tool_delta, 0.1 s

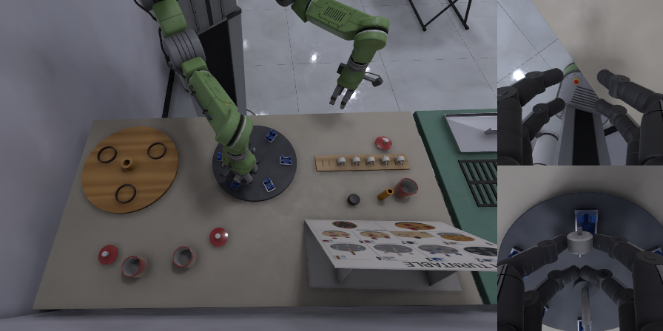R -45 707 308, 1 100 0, -84 1 55, 21, tips 18 -18 147, 18 19 146, -18 6 143, -18 -7 143. L 314 690 591, 0 100 0, -55 0 -83, 34, tips 18 25 146, 18 -25 146, -18 -25 147, -18 25 147. Base. Camera 774, -3 90 43, 100 3 0

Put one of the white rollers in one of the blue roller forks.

R505508502500501502485t500509497i500487496m500498499r500502499 L500500500500500500501t500501500i500500500m500501499r500499499 B500500500
